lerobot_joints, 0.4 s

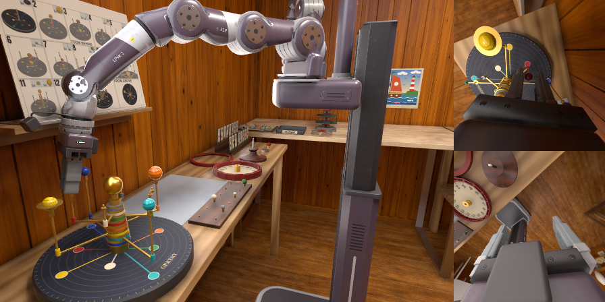R joints 66 13 32 118 0 16 -38, 177 -445 298, 0 0 -100, -47 -88 0, 94. L joints 42 87 -17 59 -6 39 -157, 499 599 195, 11 19 -98, 87 -49 0, 26. Torso joints 927. Base. Camera -37 1040 426, 33 -91 -24, -94 -34 0
{"right_j1.pos": 65.8, "right_j2.pos": 13.1, "right_j3.pos": 32.4, "right_j4.pos": 118.3, "right_j5.pos": 0.0, "right_j6.pos": 16.2, "right_j7.pos": -37.6, "right_grip.pos": 100, "left_j1.pos": 41.7, "left_j2.pos": 87.3, "left_j3.pos": -16.8, "left_j4.pos": 58.5, "left_j5.pos": -6.1, "left_j6.pos": 38.8, "left_j7.pos": -156.9, "left_grip.pos": 27, "t1.pos": 926.8, "forward.pos": 0.0, "left.pos": 0.0, "turn_left.pos": 0.0}

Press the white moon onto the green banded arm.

{"right_j1.pos": 65.7, "right_j2.pos": 13.1, "right_j3.pos": 32.4, "right_j4.pos": 118.3, "right_j5.pos": 0.0, "right_j6.pos": 16.3, "right_j7.pos": -37.5, "right_grip.pos": 100, "left_j1.pos": 39.5, "left_j2.pos": 78.1, "left_j3.pos": -15.3, "left_j4.pos": 71.4, "left_j5.pos": -10.1, "left_j6.pos": 35.2, "left_j7.pos": -141.7, "left_grip.pos": 27, "t1.pos": 926.7, "forward.pos": -0.1, "left.pos": 0.0, "turn_left.pos": 0.0}
